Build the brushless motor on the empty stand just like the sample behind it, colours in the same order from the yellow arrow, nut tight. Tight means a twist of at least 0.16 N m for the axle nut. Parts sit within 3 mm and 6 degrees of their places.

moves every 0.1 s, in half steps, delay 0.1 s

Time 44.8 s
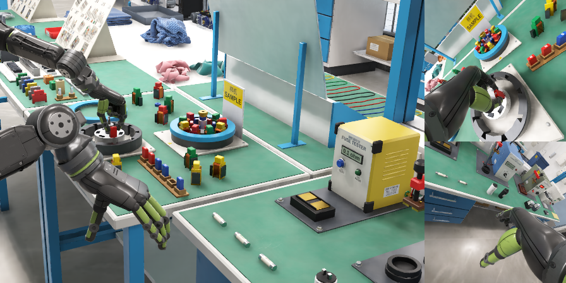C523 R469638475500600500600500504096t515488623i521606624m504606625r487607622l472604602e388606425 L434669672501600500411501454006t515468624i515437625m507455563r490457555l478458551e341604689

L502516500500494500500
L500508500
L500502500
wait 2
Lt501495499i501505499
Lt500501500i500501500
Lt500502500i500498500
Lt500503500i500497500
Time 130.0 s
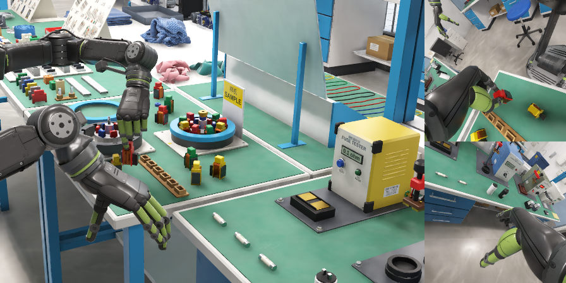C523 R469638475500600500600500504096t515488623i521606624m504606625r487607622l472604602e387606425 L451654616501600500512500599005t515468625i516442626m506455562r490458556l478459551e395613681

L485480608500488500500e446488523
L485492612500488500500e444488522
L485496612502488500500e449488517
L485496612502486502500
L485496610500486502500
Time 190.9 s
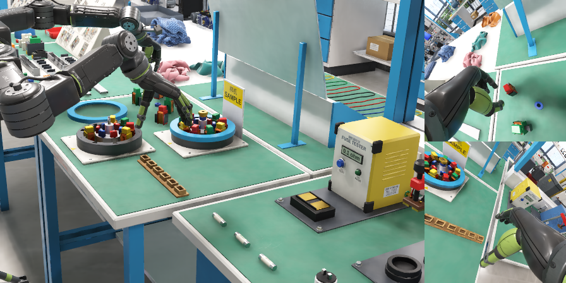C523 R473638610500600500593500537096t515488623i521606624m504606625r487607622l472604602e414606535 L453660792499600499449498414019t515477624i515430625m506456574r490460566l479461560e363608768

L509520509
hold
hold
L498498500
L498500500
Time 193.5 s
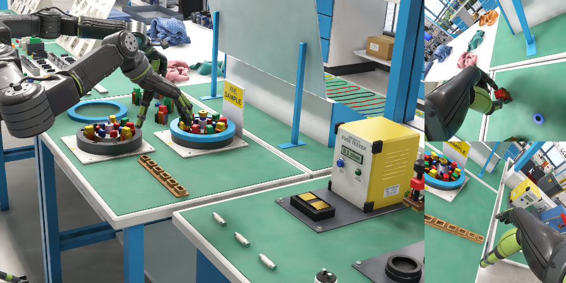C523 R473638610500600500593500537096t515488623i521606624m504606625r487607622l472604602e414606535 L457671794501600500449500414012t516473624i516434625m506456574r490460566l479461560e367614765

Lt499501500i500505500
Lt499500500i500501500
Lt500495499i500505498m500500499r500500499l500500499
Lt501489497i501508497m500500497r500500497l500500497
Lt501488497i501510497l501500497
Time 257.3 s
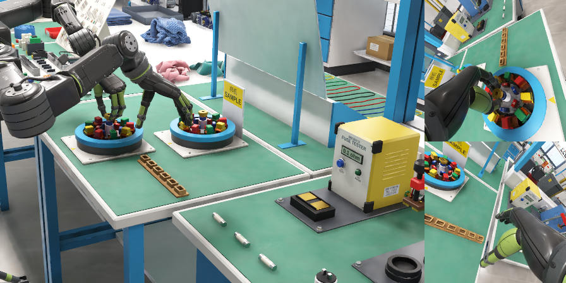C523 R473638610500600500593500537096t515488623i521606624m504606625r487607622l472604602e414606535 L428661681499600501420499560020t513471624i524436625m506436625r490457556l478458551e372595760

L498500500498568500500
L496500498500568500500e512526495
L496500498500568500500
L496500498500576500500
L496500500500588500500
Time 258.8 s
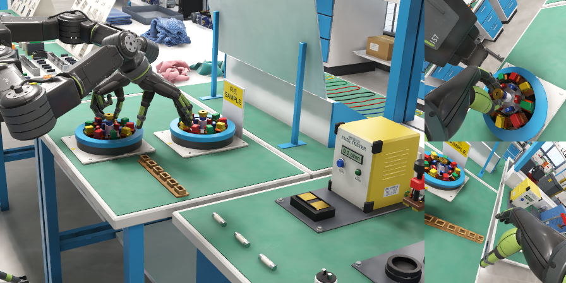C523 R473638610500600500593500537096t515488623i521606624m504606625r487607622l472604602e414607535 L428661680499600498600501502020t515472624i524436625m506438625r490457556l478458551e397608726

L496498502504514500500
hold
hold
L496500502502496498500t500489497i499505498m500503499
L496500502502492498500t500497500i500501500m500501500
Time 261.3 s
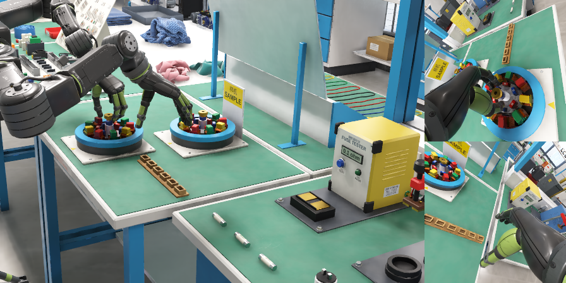C523 R473638610500600500593500537096t515488623i521606624m504606625r487607622l472604602e414606535 L427662681499600500407499536037t515479624i524427625m506428625r490460566l478460560e373595760

L500498498500394498500
L500498498500390500500e569506421
L498498500502388502500
L496498500502390502500e558502412
L496498500502394502500
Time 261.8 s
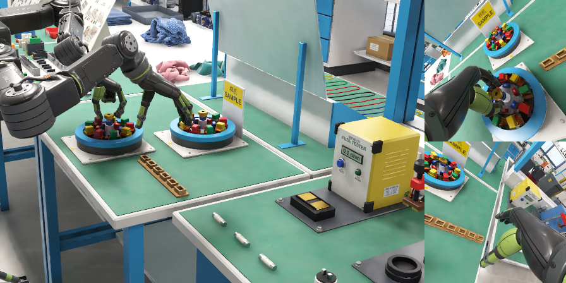C523 R473638610500600500593500537096t515488623i521606624m504606625r487607622l472604602e414606535 L428661680500600499419499441037t515479624i524427625m506428625r490460566l478460560e388599743

L496498502502402502500e535512430
L496498500500416502500e525506445
L496498500502450502500
L496498500502482502500
hold
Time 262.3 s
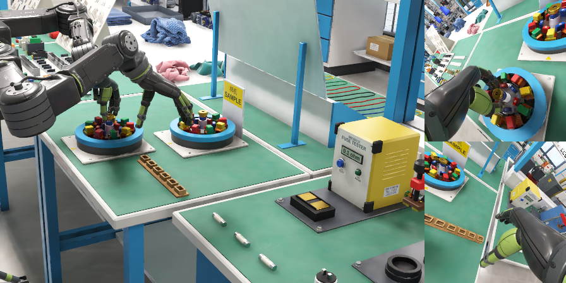C523 R473638610500600500593500537096t515488623i521606624m504606625r487607622l472604602e414606535 L428661681500600500476500403037t515479624i524427625m506428625r490460566l478460560e396601727

hold
Lt500495500i500503500m500504500
hold
Li500504500m500504500
Lt500496500i500503500m500504500
Lt500496500i500503500m500504500
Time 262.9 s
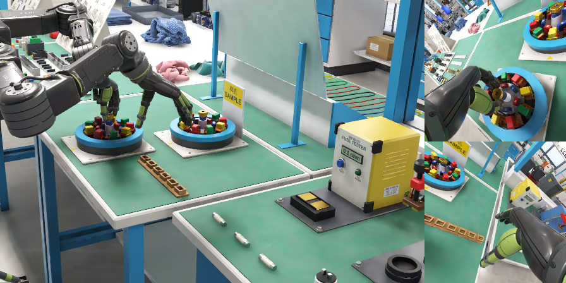C523 R473638610500600500593500537096t515488623i521606624m504606625r487607622l472604602e414606535 L428661681500600500476500403029t515475624i524430625m506431625r490460566l478460560e396601727

Li500503500m500504500
Lt500501500i500503500m500504500
Li500503501m500499501
Li500504500m500499500
Li500505500
L496498500500502500500t500494499i499502499m500504499
L496498500498526500500t500489498i499504499m500506499r500500497l501500498
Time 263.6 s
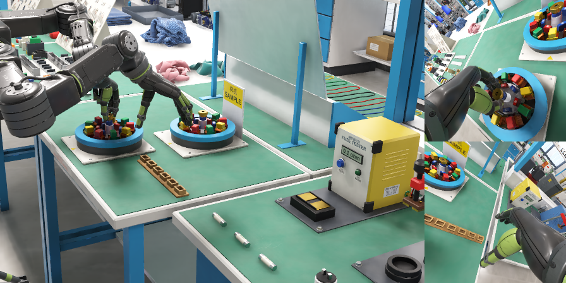C523 R473638610500600500593500537096t515488623i521606624m504606625r487607622l472604602e414606535 L428661681500600500476500403024t515474624i525436626m506434625r490460566l478460560e396601727

L498498498498554500500t500491498i499503499m500505499
L496498500500578498500t500491498i499505498r500500497l501500497e479498548
L496498500500594498500t500490498i499506498m500505498r500500497l501500497
L498498500500600500500t500489497i499507498m500506497r500500497
L498498500500602500500t500487496i499508498m500507497r500500497l500500498
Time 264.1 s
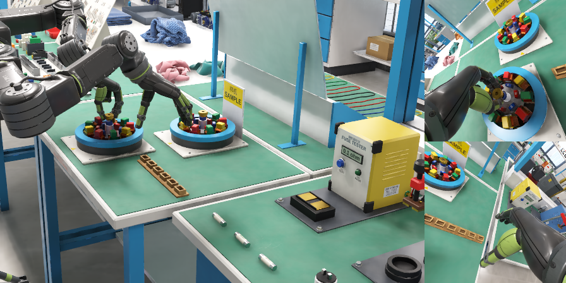C523 R473638610500600500593500537096t515488623i521606624m504606625r487607622l472604602e414606535 L428661681499600500423500436021t516472624i524435625m506436625r490460562l479460556e392600737

L498498500498602498500t500485496i499509498m500508497r500500497l500500498
L496498500498602498500t500487496i499507498m500507497l500500498e437496575
L496498500500602500500t501485496i498508498r500499497l500499498
L496498500500600500500m500508497l500499498
L496498500498588500500e463488530
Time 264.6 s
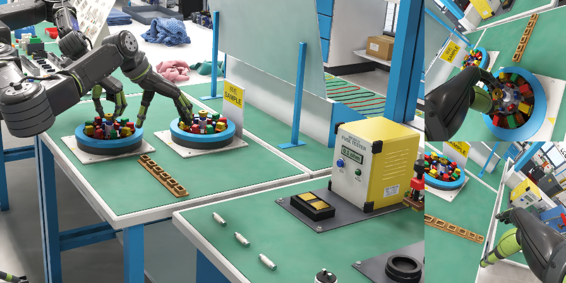C523 R473638610500600500593500537096t515488623i521606624m504606625r487607622l472604602e414606535 L428661681499600500403499525020t515471624i524435625m506436625r490460558l479460553e377598756

L496498500498576500500i499509497r500499499l500499499
L496498498498570500500l500499499
L498498498498566498500
L496498500498566498500i499508498r500499499
L496498500500568500500e512530495
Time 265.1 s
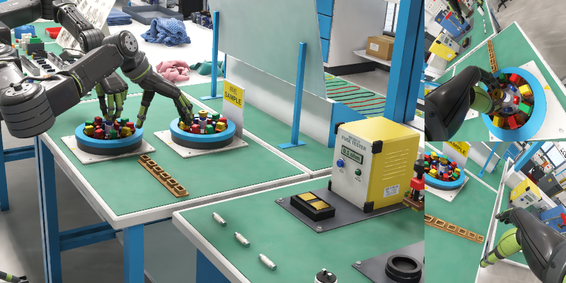C523 R473638610500600500593500537096t515488623i521606624m504606625r487607622l472604602e414606535 L428661680499600499441500581020t515472624i524436625m506437625r490459557l478458551e371597761

L496500500502574500500t500488497i499505499m500506498r499499499
L496500498500584500500t500489497r499499499
L496500500500590500500t500487496i499506498
L496500500500598500500t501485496m500507497e555528444
L496500500500602500500t501484495i499507498m500508497r500499500
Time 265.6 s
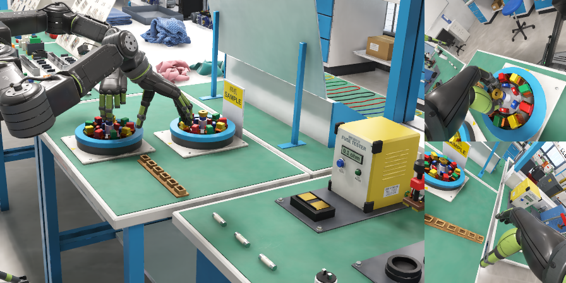C523 R473638610500600500593500537096t515488623i521606624m504606625r487607622l472604602e414606535 L428661680499600500512500599020t515472624i524437625m506436625r490457556l478458551e378608756

L496498500500602500500
L496498500500602498500e560502416
L496500498500604498500
L498498500502600498500e546486415
L498498500502588500500
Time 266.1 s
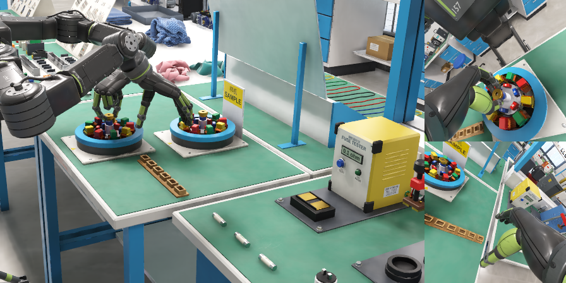C523 R473638610500600500593500537096t515488623i521606624m504606625r487607622l472604602e414606535 L428661681499600498588501548020t516473624i524437625m506437625r490457556l478458551e392610737

L498498500502564500500
L498498500502532498500
hold
hold
hold
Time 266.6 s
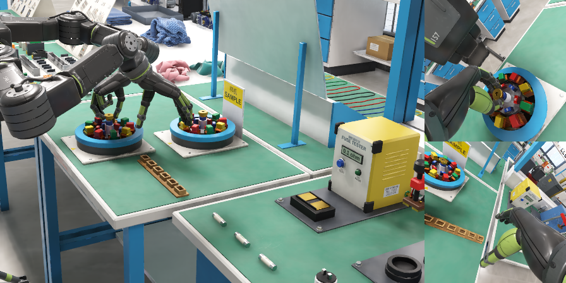C523 R473638610500600500593500537096t515488623i521606624m504606625r487607622l472604602e414607535 L428661681499600499599501511020t516472624i525437625m506437625r490457556l478458551e397609727

L496498500502498500500t499491498i499503499m500504499
L496498500500492500500t500499500i500501500m500501500
L498498500500474500500t500502500i500498500m500498500
L498498500500454498500t500504500i500496500m500496500e489500529
L496500502500428498500t500506500i500492500m500491500r500501502l500501501
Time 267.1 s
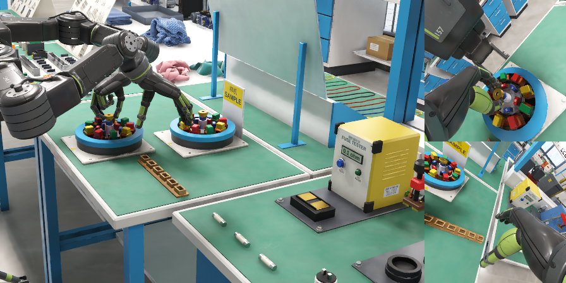C523 R473638610500600500593500537096t515488623i521606624m504606625r487607622l472604602e414607535 L428661680499600499597501524024t516474624i525435625m506436625r490457556l478458551e396609728

L496500502500408500500t499506500i499492500r500503503l501502503
L498498502500398500500t499503500i499495500r500503505l501502506e457506577
L498496502500396500500t499500500r500501506l500501503
L496498502498396500500r500500505l500500502e440492580
L498498502498396498500r500501503l500500502
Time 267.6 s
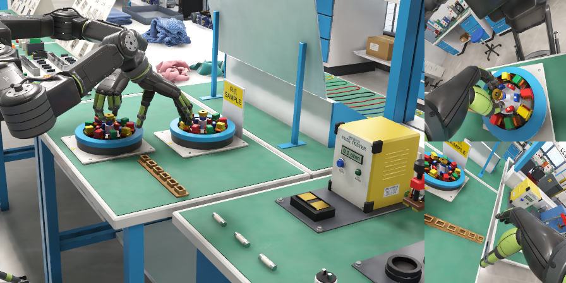C523 R473638610500600500593500537096t515488623i521606624m504606625r487607622l472604602e414606535 L428661680499600500544500590037t515479624i524428625m506428625r490460562l478460556e386610746

L500496502500396498500r500500502
L498496500498400498500r500500502e450442545
L498496498498414498500l501500502
L498496500498428498500
L498496500500438498500r500500501
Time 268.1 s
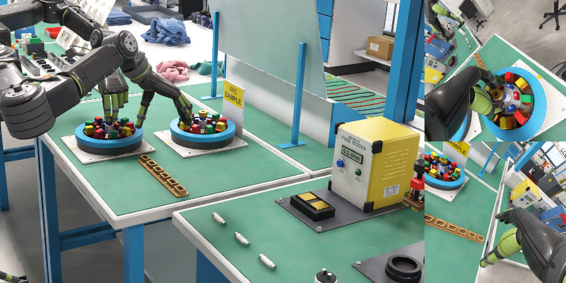C523 R473638610500600500593500537096t515488623i521606624m504606625r487607622l472604602e414607535 L428661680499600500459500591036t515479624i524428625m506427625r490460565l479461558e373599760

L496496500500440500500
L496498500498440500500e501476494
L496500500498438500500e504524504
L498500500500432500500e513564505
L498500502500416500500e527570489
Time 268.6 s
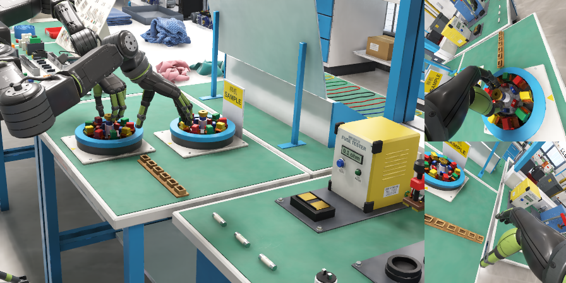C523 R473638610500600500593500537096t515488623i521606624m504606625r487607622l472604602e414606535 L428662680499600500416499555036t515479624i524428625m506427625r490460566l479461559e372591760

L500496502500402500500
L500496500500398500500
L498498498500396500500
L498498500502396500500e566492415
L498498500502396502500e561484409
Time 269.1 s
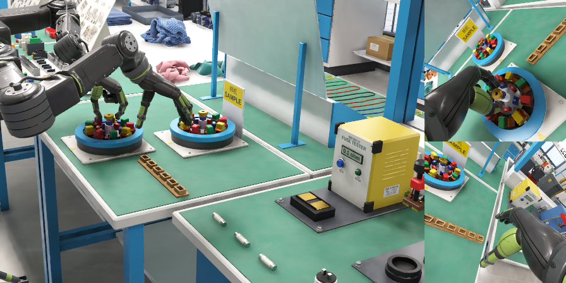C523 R473638610500600500593500537096t515488623i521606624m504606625r487607622l472604602e414606535 L428661680500600498405499468036t515479624i524428625m506427625r490460566l479461559e383603750

L498498500502396502500e553494410
L496496500502398502500
L496498500502410502500e531508433
L496500500500430502500
L496496500500462500500
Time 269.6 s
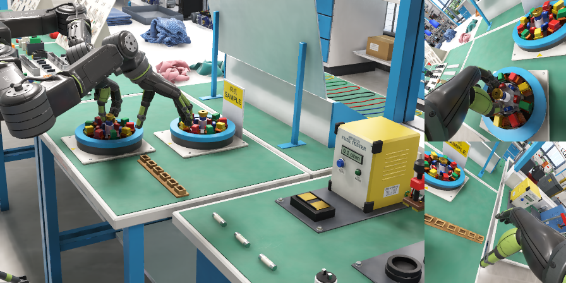C523 R473639610500600500593500537096t515488623i521606624m504606625r487607622l472604602e414606535 L429661681500600500465500406036t515479624i524428625m506427625r490460566l479461559e395602730

hold
hold
hold
Lt500495500i500505500m500505500
hold
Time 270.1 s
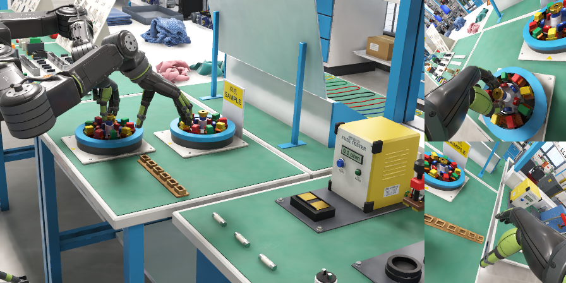C523 R473638610500600500593500537096t515488623i521606624m504606625r487607622l472604602e414606535 L428661681500600500475500403036t515479624i524428625m506428625r490460566l479461559e396603727

Lt500495500m500505500
Lt500496500i500505500m500505500
Lt500496500i500505500m500505500
Lt500496500i500505500m500505500
Lt500498499i500501499m500501499
Lt500492498i499504499m500504498r500500498l500500499
L498500500500508500500t501485496i499507498m500506497r500500497l500500497
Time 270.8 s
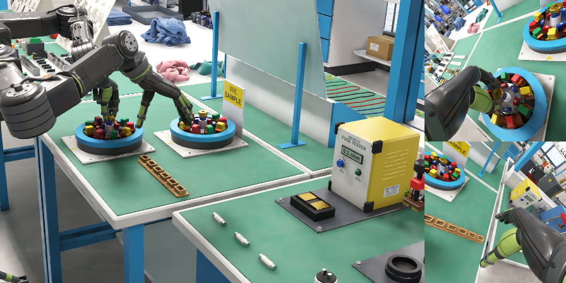C523 R473638610500600500593500537096t515488623i521606624m504606625r487607622l472604602e414606535 L428661681500600500475500403023t515473625i524434625m506435626r490460566l479461559e396603727

L498500502500534502500t501483495i499509498m500508497
L498500502502560502500t501483495m500509497r500500497
L498500502500582500500r500500497l501499498e476468547
L498498502500596500500l501499498
L498498502500602500500r500500497l501499498
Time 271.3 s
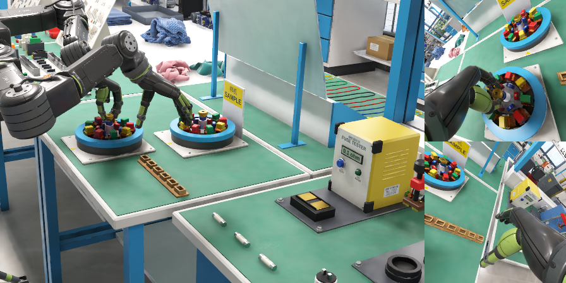C523 R473638610500600501593500537096t515488623i521606624m504606625r487607622l472604602e414606535 L428661681499600500432499427020t515471624i524436625m506436625r490460562l479460555e393599734

L498498502498602500500l500500498
L498498502498602500500r500499497l500500498e441492578
L498500502498602500500
L498500500498600498500r500499498l500499498e442494560
L498500500498596500500
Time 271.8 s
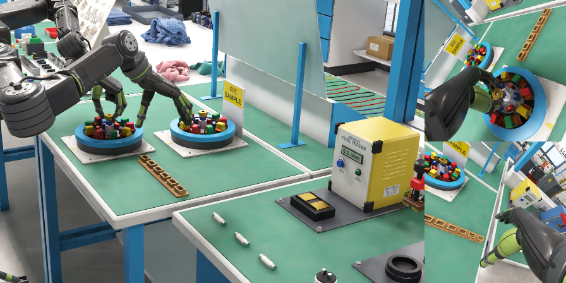C523 R473638610500600500593500537096t515488623i521606624m504606625r487607622l472604602e414606535 L428662681498600501401498512020t516471624i524436625m506436625r490459558l479460553e380596754

L498498500498584500500r500499498e468476523
L498498500498570500500
L498498500498564500500
L498498500498564500500r499498499
L498500500498564498500e504526502
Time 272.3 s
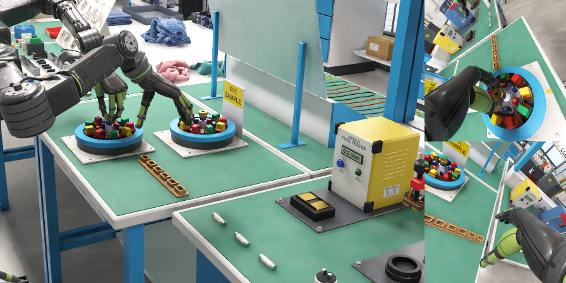C523 R473638610500600500593500537096t515488623i521606624m504606625r487607622l472604602e414606535 L428662681498600501433498574020t516471624i524436625m506436625r490458556l478459551e372592760

L498500500498564498500
L498500500500574500500
L498500500500586500500
L498500500500594500500e546548459
L496500500500600500500
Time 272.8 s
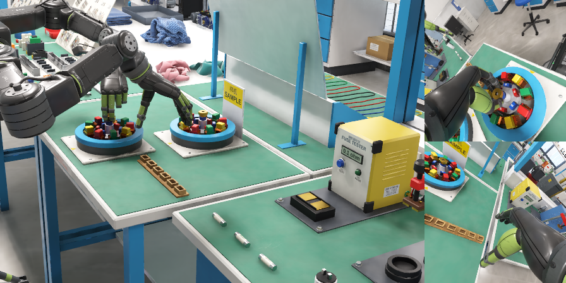C523 R473638610500600500593500537096t515488623i521606624m504606625r487607622l472604602e414606535 L428661681499600500496500600020t516471624i524436625m506436625r490457556l478459551e376604758

L496500498500604500500
L496500500500606502500e560510420
L496500500502604502500
L496500500502604500500
L496500500502598500500e542492417
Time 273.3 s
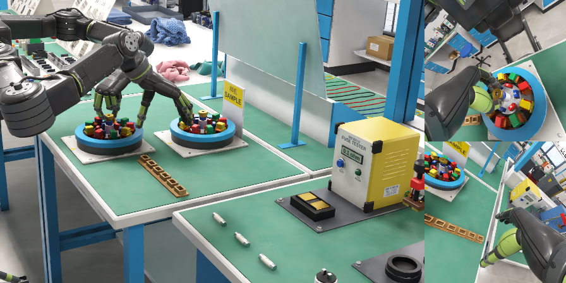C523 R473638610500600500593500537096t515488623i521606624m504606625r487607622l472604602e414606535 L428661681499600499579501562020t516471624i524436625m506436625r490457556l478459551e390609740

L496500500502586500500
L496500500502562500500
L496498500502530500500
hold
hold
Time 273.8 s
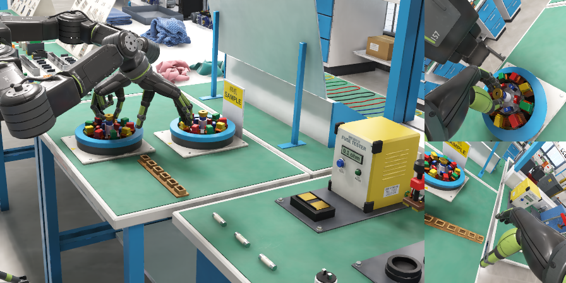C523 R473638610500600500593500537096t515488623i521606624m504606625r487607622l472604602e414606535 L429661681499600499599501512020t517471624i524436625m506436625r490457556l478459551e397608726

hold
L496500500502498500500t499491498i499504499m500504499
L496500500502492500500t500499500i500500501m500501500
L496500500502476500500t500502500i500498500m500498500
L496500500502454500500t500504500i500496500m500496500e487504529
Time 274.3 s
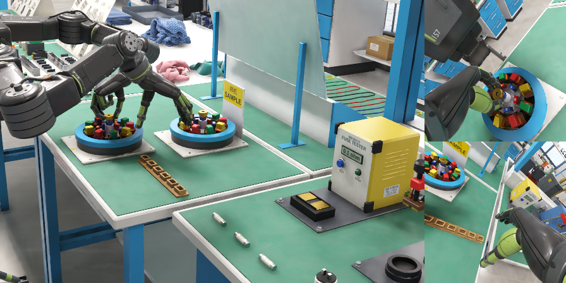C523 R473638610500600500593500537096t515488623i521606624m504606625r487607622l472604602e414606535 L429661681499600500599501516022t517473625i525435626m506436626r490457556l478459551e397608727

L496500502500428500500t500507500i500492499m500491500r500501502l500501502
L498498504500406500500t499507500r501504503l500501504e465506572
L498498504500398500500t499504500i499496500m500495500r500501505l500501503
L496496502500398498500t499500500m500499500r500501503l501501505e446494584
L496498500500396498500r500499505
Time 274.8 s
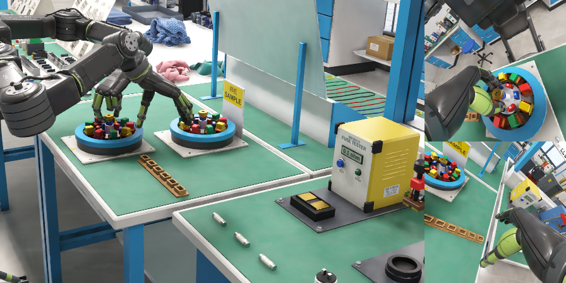C523 R473638610500600500593500537096t515488623i521606624m504606625r487607622l472604602e414606535 L428662681499600500560500580038t516480625i524427625m506427625r490459560l478460554e389610741

L498496500500396500500r500501505l501501504e441478572
L498496502500398500500r500501505
L498496502500402498500r500500502e454450543
L498496500500414498500r500500501l500500501e466428523
L498496500500430498500
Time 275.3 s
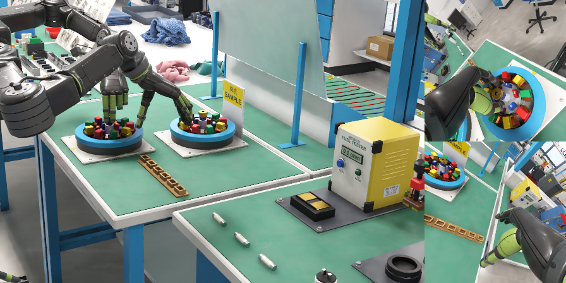C523 R473638610500600500593500537096t515488623i521606624m504606625r487607622l472604602e414606535 L428662680498600501472499596036t516479625i524428625m506427625r490460566l479461559e375602759

L498498500500438498500
L498496500498440498500
L496496500500442500500e499478494
L494498501500442500500e503528506
L496500502500436500500e507560511
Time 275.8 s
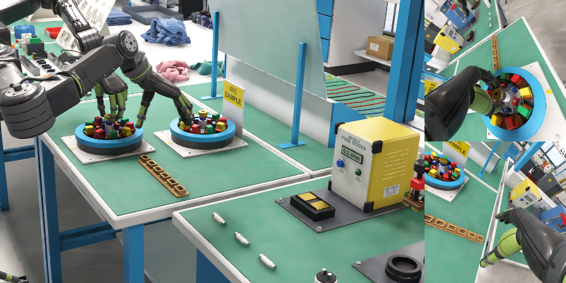C523 R473638610500600500593500537096t515488623i521606624m504606625r487607622l472604602e414606535 L428662680498600501425498566036t516479625i524428625m506427625r490460566l478461560e372587758

L498500502500420500500e523568494
L500498500500404500500
L500498498502398498500
L500496498502396498500
L498498500502396500500e565506421
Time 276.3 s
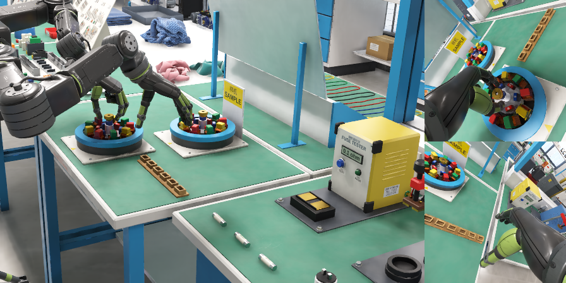C523 R473638610500600500593500537096t515488623i521606624m504606625r487607622l472604602e414606535 L428662681499600500400499491036t516479625i524428625m506427625r490460566l478461560e380599754

L498498502502396502500
L498498502502396502500e554502412
L496500500502398502500
L496498500502410502500e533506430
L496498498502426502500
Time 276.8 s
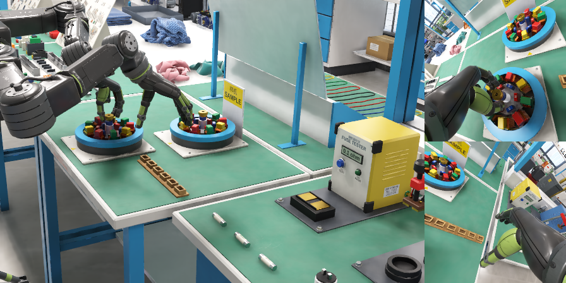C523 R473638610500600500593500537096t515488623i521606624m504606625r487607622l472604602e414606535 L429662681499600499449499414036t516479625i524428625m506427625r490460566l478461560e393602734

L496498500502454500500
hold
hold
hold
Lt499494500i500505500m500505500
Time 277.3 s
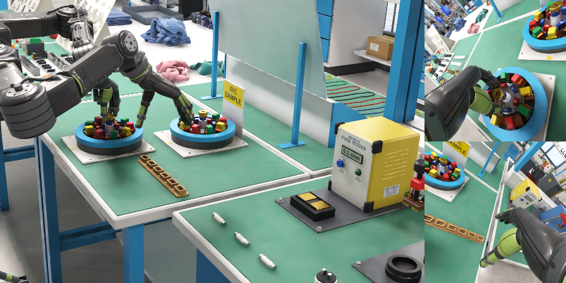C523 R473638610500600500593500537096t515488623i521606624m504606625r487607622l472604602e414606535 L428662681499600500475500403036t516479625i524428625m506427625r490460566l478461560e396604727

hold
Lt500494500i500505500m500505500
Lt500494500i500506500m500505500
Lt500499500i500505500m500505500
Li500506500m500506500
